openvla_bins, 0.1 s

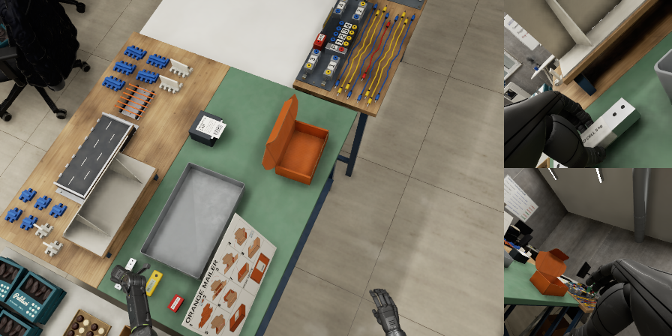R 408 449 1569, -21 -31 93, -16 -92 -35, 66, tips 13 0 105, 18 79 105, 3 79 105, -11 79 102, -23 80 90. L -506 422 1873, -2 33 94, 87 46 -14, 23, tips 14 -19 104, 17 -56 105, 3 -55 106, -10 -55 102, -23 -51 92. Base. Camera 1853, -8 -42 -91

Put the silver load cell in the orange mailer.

128 128 128 128 128 128 208 128 128 128 128 128 128 128 128 128 128 128 128 128 128 128 126 120 110 131 129 129 28 128 128 128 128 128 128 128 128 128 128 128 128 128 128 128 128 128 128
